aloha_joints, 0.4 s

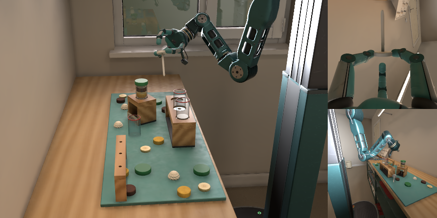R joints 47 6 128 53 -99 -91, 451 -61 338, 64 76 -5, -46 43 77, 38, tips 0 -29 152, 28 16 152, -18 10 150. Torso joints 787. Base. Camera 599 1333 703, -10 -91 -40, -99 11 0
[0.828, 0.102, 2.242, 0.924, -1.723, -1.583, 0.26, 0.000, -0.029, 0.152, 0.028, 0.016, 0.152, -0.018, 0.010, 0.150, 0.787, 0.000, 0.000, 0.000]

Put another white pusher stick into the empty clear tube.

[0.794, 0.020, 2.392, 0.934, -1.756, -2.022, 0.16, 0.000, -0.022, 0.150, 0.018, 0.010, 0.149, -0.018, 0.010, 0.150, 0.787, 0.000, 0.000, 0.000]
